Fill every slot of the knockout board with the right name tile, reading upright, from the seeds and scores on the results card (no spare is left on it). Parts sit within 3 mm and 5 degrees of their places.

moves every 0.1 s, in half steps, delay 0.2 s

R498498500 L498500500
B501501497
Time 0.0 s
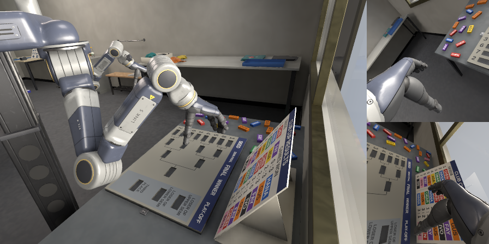C526 R508575380500600500583500556096t515488623i521606624m504606625r487607622l472604602e437580353 L437574532500600500417500445096t515512623i521394624m504394625r487393622l472396602e354567542

B504504489
B508509478
L498500502 B512513467
B516517457
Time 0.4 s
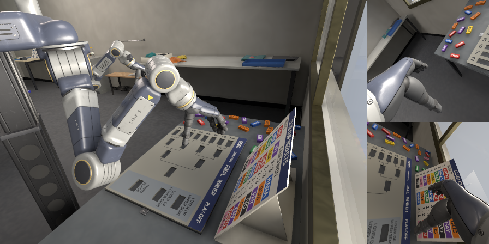C526 R507575379500600500584500555096t515488623i521606624m504606625r487607622l472604602e437580353 L438574532500600500416500446096t515512623i521394624m504394625r487393622l472396602e356567543

B520520448
B522523441
R498500500 B525525434
B527526429
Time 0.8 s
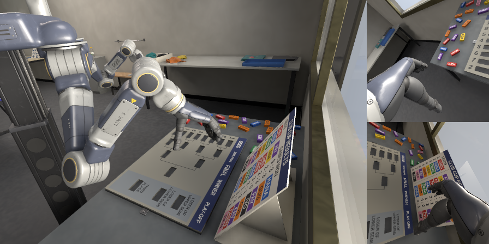C526 R502575372500600500590500544096t515488623i521606624m504606625r487607622l472604602e429580355 L453574532500600500410500457096t515512623i521394624m504394625r487393622l472396602e373567554

B528527425
B529528423
B530529423
B529528424
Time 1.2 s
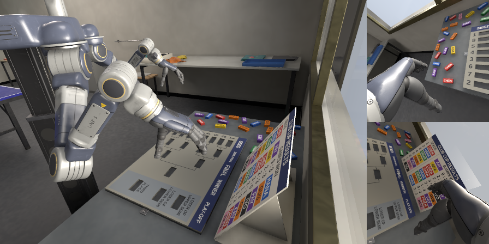C526 R489575360500600500598500520096t515488623i521606624m504606625r487607622l472604602e415580360 L481574527500600500402500480096t515512623i521394624m504394625r487393622l472396602e404567566

B527527427
B526526431
B524524437
B521521444
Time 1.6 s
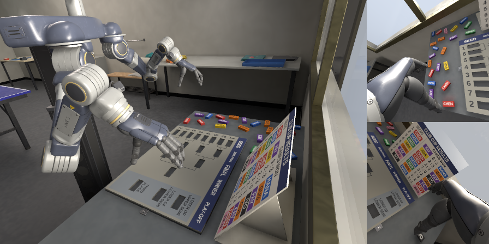C526 R475575351500600500600500497096t515488623i521606624m504606625r487607622l472604602e403580369 L506574516500600500400500503096t515512623i521394624m504394625r487393622l472396602e440567572

B517518452
B514514462
B510511472
B506507483
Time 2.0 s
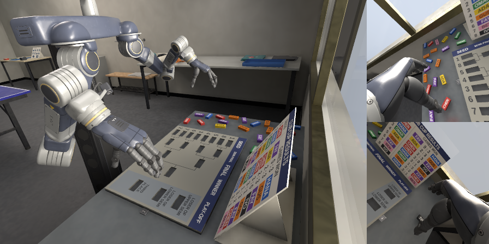C526 R464575348500600500598500481096t515488623i521606624m504606625r487607622l472604602e395580377 L521574505500600500402500520096t515512623i521394624m504394625r487393622l472396602e468567571

B502503493
hold
hold
hold
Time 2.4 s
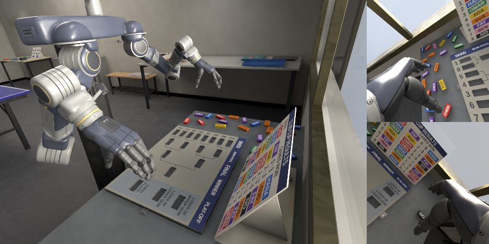C526 R461575347500600500597500476096t515488623i521606624m504606625r487607622l472604602e393580381 L525574502500600500403500524096t515512623i521394624m504394625r487393622l472396602e477567569

hold
hold
hold
hold
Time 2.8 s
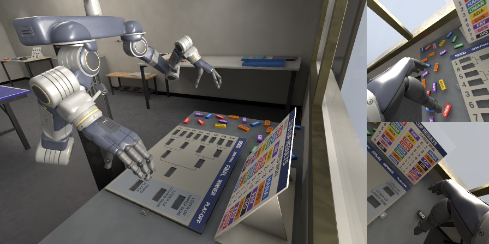C526 R461575347500600500597500476096t515488623i521606624m504606625r487607622l472604602e393580380 L525574501500600500403500524096t515512623i521394624m504394625r487393622l472396602e477567569

hold
Re490494495
Re469480488
Re453470483
Re449464483
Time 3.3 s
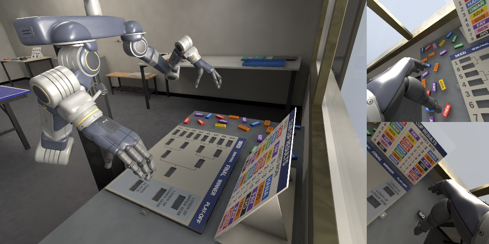C526 R461575347500600500597500476096t515488623i521606624m504606625r487607622l472604602e392580380 L525574502500600500403500524096t515512623i521394624m504394625r487393622l472396602e477567569

Re449458483
Re451454483
Re459458487
hold
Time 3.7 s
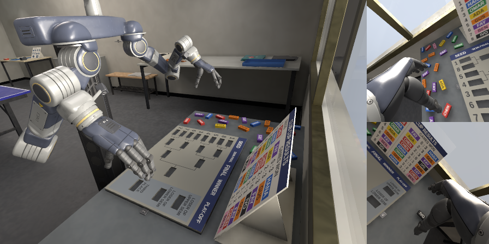C526 R461575347500600500597500476096t515488623i521606624m504606625r487607622l472604602e381572376 L525574502500600500403500524096t515512623i521394624m504394625r487393622l472396602e477567569

hold
hold
hold
hold
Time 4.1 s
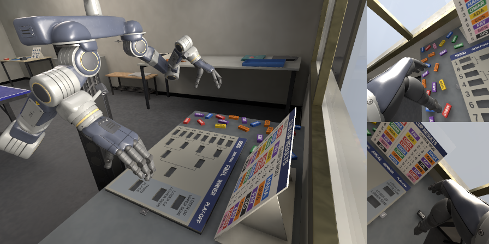C526 R461575347500600500597500476096t515488623i521606624m504606625r487607622l472604602e376567375 L525574502500600500403500524096t515512623i521394624m504394625r487393622l472396602e477567569

Ri498500500m500487500r500495501
Ri496500500m500461491r500472499l501485506
Ri495500500m501444468r501441477l505454502
Rm502456454r502443452l507438477
Ri498500500m502480462r504469449l505456453
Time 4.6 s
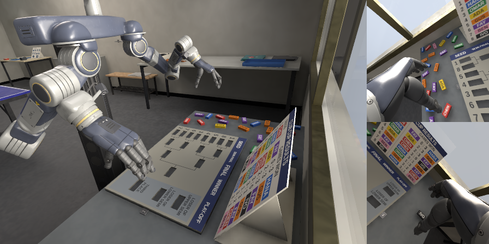C526 R461575347500600500597500476093t515488623i519606624m504588624r487596623l472600604e376567375 L525574502500600500403500524096t515512623i521394624m504394625r487393622l472396602e477567569

Rm501495481l502485461
Rl501500480
hold
R500502496t500506502i500494502m500500499l501500497 L498494506
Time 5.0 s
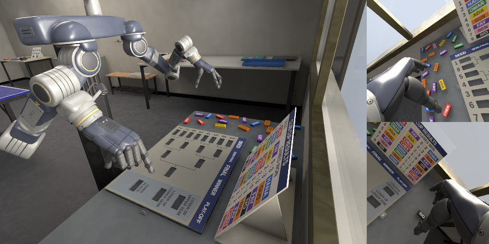C526 R461575347500600500597500476072t515488623i515605624m506544576r490540569l478538566e376567375 L525574502500600500403500524096t515512623i521394624m504394625r487393622l472396602e477567569

R501512482500504500500t500512502i500489502e514516505 L497478516
R504526468500510498500t500511501i500488501e529534512 L494460530
R505540452498514500500t500511500i500489500e537544520 L493444547
R506554441498516500500t500509499i500490499e548546523 L494430561e497442550
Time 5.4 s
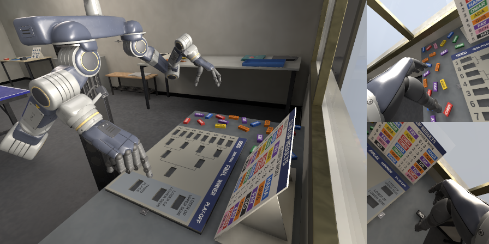C526 R461577344500600500597500474058t515497625i515596626m506543574r490540567l479539560e377568375 L525571504500600500403500524096t515512623i521394624m504394625r487393622l472396602e477566570

R506568437500516500500t500510500i500489500e554550531 L493420573e481404579
R506578437500516500500t500511500i500488500e558548534 L489418581e463400583
R506582441498516500500t500511500i500488500e556542534 L487422585e446414570
R505582446498516500500t500510500i500495500e540530527 L489430585e443438552
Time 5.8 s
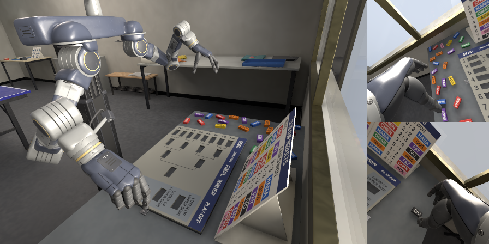C526 R463591331500600501593500463039t515509625i515582625m506543574r490540567l479539560e387578380 L524555518500600500403500524096t515512623i521394624m504394625r487393622l472396602e475553581

R505576454498514500500t500508500i500495500 L491444577e450464535
R504566464498510500500t500501499i500495499r500501499 L490458565e450468529
R502554476498506500500t500500499i500498500 L493472549e457470523
R501536486498504500500t500502500i500498500 L496484530e477484512
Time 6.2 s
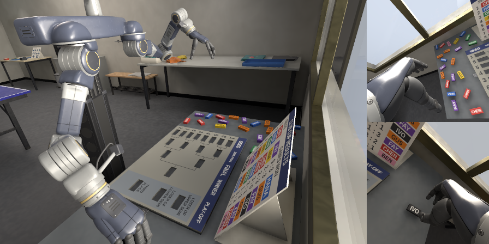C526 R464609320500600501588501453022t515521625i515573626m506543574r490540567l479539560e396585385 L522541535500600500403500524096t515512623i521394624m504394625r487393622l472396602e464538593

R500516494t500509499i500493499m500500498r500500498l500500498 L497494514
Rt500499500i499500500m500501500r500500501l500499500 L498498504
Rt500499500m500500501r500500501l500500501
Rl500500501
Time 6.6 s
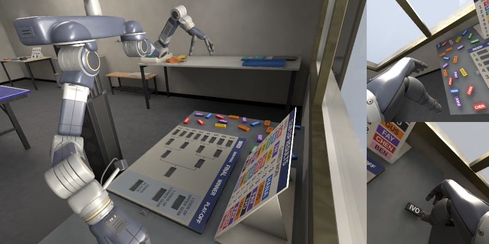C526 R465615317500600500587501451015t515525624i516567625m506543573r490540565l479539559e397585386 L521538541500600500403500524096t515512623i521394624m504394625r487393622l472396602e458534596

Ri500501500
R498498500
R498496500 L496500500
hold
R496498500
hold
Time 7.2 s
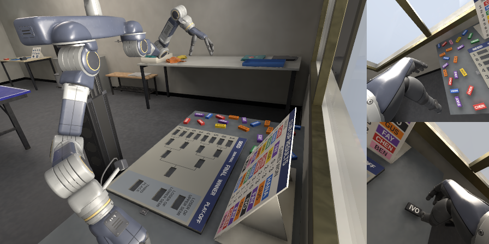C526 R465615317500600500587500451020t515522624i515571625m506543574r490540566l479539560e397585386 L521538541500600500403500524096t515512623i521394624m504394625r487393622l472396602e458534596

hold
hold
R500506500e500508500 L498506500e500508500
R500522500e500522500 L498520500e500522500
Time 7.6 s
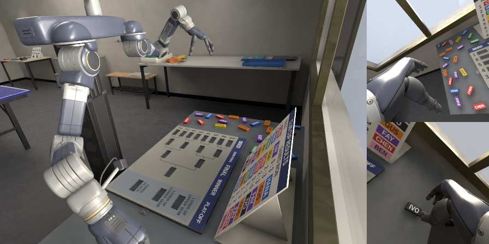C526 R464615317500600500587500451020t515522624i515571625m506543574r490540566l479539560e397585387 L521538541500600500403500524096t515512623i521394624m504394625r487393622l472396602e458535596

R498538500e500536502 L498536502e498538500
R498546500e500542504 L498546502e498546500
R498546500e500544504 L498548500e498548500
R498540502e500542502 L498540500e500542500
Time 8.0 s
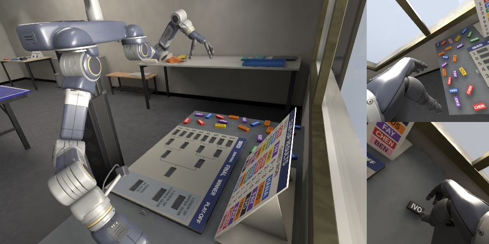C526 R464621317500600500587500451020t515522624i515571625m506543574r490540566l479539560e397590387 L521544541500600500403500524096t515512623i521394624m504394625r487393622l472396602e457539596

R498528502e498538498 L498528500e504532500
R498512500e498522496
hold
hold
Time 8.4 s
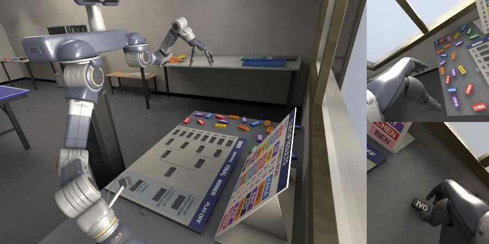C526 R464629317500600500587500451020t515522624i515571625m506543574r490540566l479539560e397599387 L521553541500600500403500524096t515512623i521394624m504394625r487393622l472396602e457548596

hold
hold
R502516500500502498500
R504532498t500502500i500498500
R502530498t500504500i500496500m500500499r500500499
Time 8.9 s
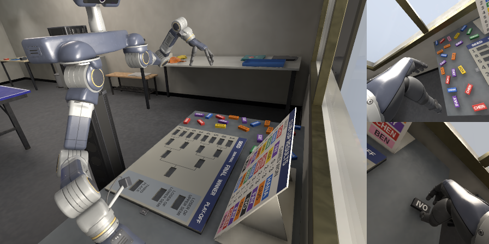C526 R464629317500600500587500451020t515522624i515571625m506543574r490540566l479539560e397600387 L521552541500600500403500524096t515512623i521394624m504394625r487393622l472396602e458549596

R498518498t500502500i500497500m500501500r499500500
R498508500t500503500i500495500r499500500 L496500502
Rt500503500m500500501r500500501
Rr501500500
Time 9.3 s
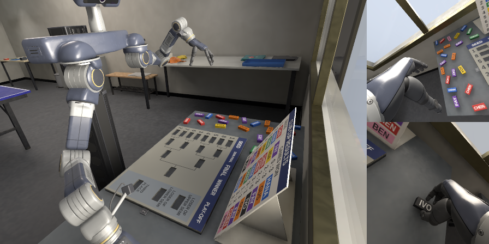C526 R465635316501600500587500450016t515525624i515568625m506543574r490540566l479539560e398601388 L521552541500600500403500524096t515512623i521394624m504394625r487393622l472396602e458549596

Rt500499500
Rt500504499i501493498m500500499r500500499l500500499
Rt501510498i502488497m500500497r500500497l501500497
Rt501514497i502487496
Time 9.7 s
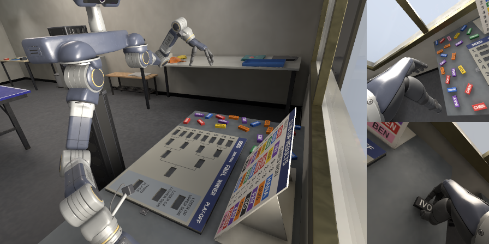C526 R465635316501600500587500450013t515526624i515565626m506543575r490540566l479539560e398601388 L521552541500600500403500524096t515512623i521394624m504394625r487393622l472396602e458549596

R498496500m500500497r500500497l501501497
R498480500t501514496i501487496m500500497r500500497
R500464504m500500497l500500498
R507462520m500500497r500500497l500500498
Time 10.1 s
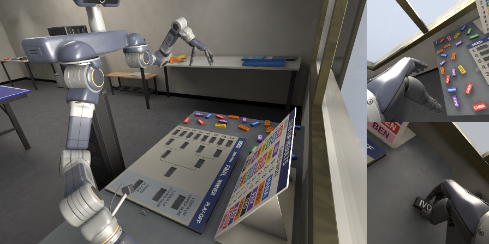C526 R465635316501600500587500450011t515527624i516563625m506544571r490540563l479540556e398601388 L521552541500600500403500524096t515512623i521394624m504394625r487393622l472396602e458549596

R517468539
R528478562t501513497m500500497r500500497l500501498
R537484582e506518536
R544490595i502488497m500500497r499501498l500501498
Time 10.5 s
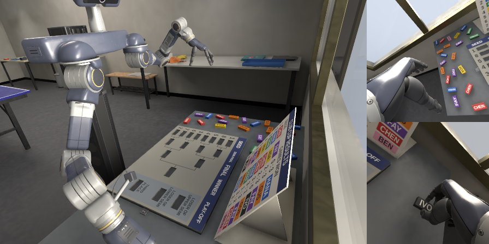C526 R468627322501600500587499450011t515528624i515563625m507544568r491540559l479540554e398601389 L521552541500600500403500524096t515512623i521394624m504394625r487393622l472396602e458549596

R547496603
R551498607t501511497i502489497m500501498
R551500609t500509498i501490497r500501499l500501499
R549500607t500508498i501491497m500501499
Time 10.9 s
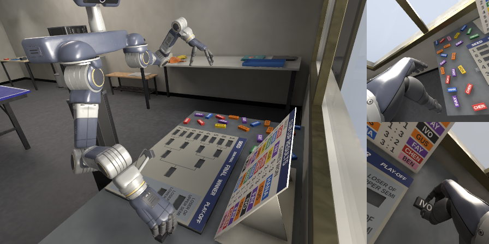C526 R478626344501600500587499450011t515528624i515564625m507544564r490541557l478541552e401606399 L521552541500600500403500524096t515512623i521394624m504394625r487393622l472396602e458549596

R549500607t500507498i501492498r500502499e510508533
R551500607i501493498
R549500607t501509498i501492498
R549500607t501510497i502490497
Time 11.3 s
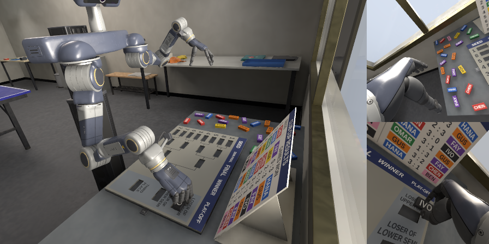C526 R489626365500600500587499450012t515527624i515564625m507545563r490542556l478542551e404609410 L521553541500600500403500524096t515512623i521394624m504394625r487393622l472396602e458549596

R549498607t501512497i502489497
R551498605i502488497
R551500605t501513497i502487496e545488447 L498498498
R549500607e561482446
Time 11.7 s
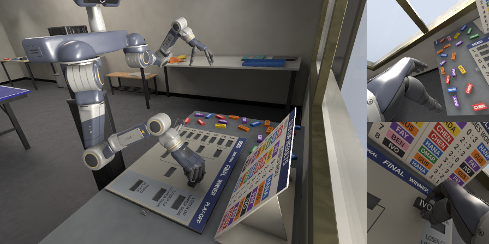C526 R502626392500600500587500450012t515528624i516564625m507545563r490543556l478542551e408610411 L521553541500600500403500524096t515512623i521394624m504394625r487393622l472396602e458549596

R549500605e577478457
R549500607t501512497i501488497
R549498609
R549498609t501511498i501489497
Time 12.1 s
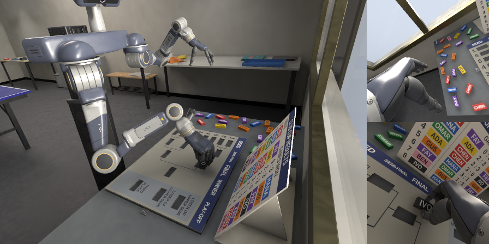C526 R513626415500600499587500450012t515528624i516564625m507545563r490543556l478542551e421606400 L521552541500600500403500524096t515512623i521394624m504394625r487393622l472396602e458549596

R549498607t501509498i501490497
R549498607t501508499i501492498e596460534
R549500607t501506498i501494498e591458544
R542504593t501505499i501495499m500500501r500500501l501499501
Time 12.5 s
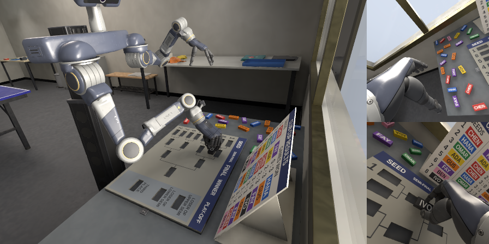C526 R525626439500600499587500450012t515527624i515564625m507545563r490543556l478542551e442600401 L521552541500600500403500524096t515512623i521394624m504394625r487393622l472396602e458549596

R533510578t500504499i500496499m500499503r500499502l501499502
R526514558t500506499i501494499r500499503
R517514541t500507498i501493498r500500501
R510514523t500508498i501492498m500501500
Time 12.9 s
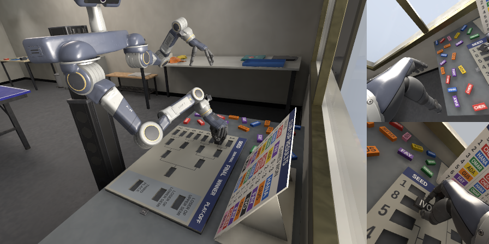C526 R534628459500600499587500450012t515527624i515564626m507544565r490542558l479541552e458592412 L521553541500600500403500524096t515512623i521394624m504394625r487393622l472396602e458549596

R505512512
R500506504t501509498i501491498r500500499
Rm500500499l500500499
Rm500500498r500501498
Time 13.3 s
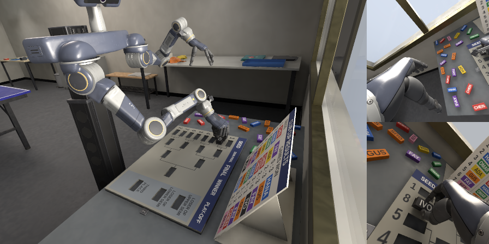C526 R536631463500600500587500450012t515527624i515564625m507545565r490542558l479541553e462590417 L521552541500600500403500524096t515512623i521394624m504394625r487393622l472396602e458549596

Rl500501499
Rt500507499i501492498
Ri501493498m500500501
Rt500506499i501494498r500499501l500499501
Rt501505499i501495499m500500502r500499502
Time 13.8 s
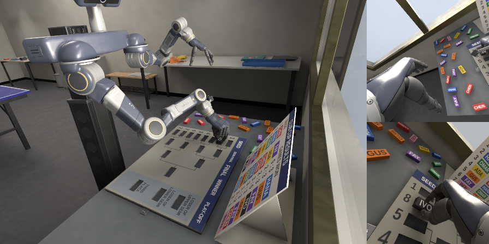C526 R537631464500600500587500450012t515527624i515564626m507545563r490543556l478542552e461590417 L521552541500600500403500524096t515512623i521394624m504394625r487393622l472396602e458549596

R498500498t501504499i501496499m500499503r500499503l501499502
Rm500499503l501499502
Rt500504499m499500503r500499502l501499502
R498498498t500506499i500495499
